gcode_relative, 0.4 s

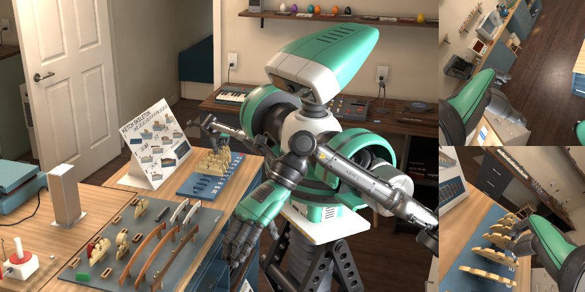R -102 -843 92, -6 -6 -100, -74 -67 8, 1, tips 15 38 124, 24 54 126, 7 55 125, -10 43 56, -22 42 51. L 370 335 486, -1 0 -100, -99 -16 1, 96, tips 15 12 123, 21 -106 124, 4 -106 125, -12 -107 122, -28 -104 102. Base. Camera 772 1052 1074, -38 -82 -42, -91 42 -1

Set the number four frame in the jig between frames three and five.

T1 G91 G1 X-0.1 Y-0.1 Z-9.7 A0.0 B0.0 C0.0 S0.0
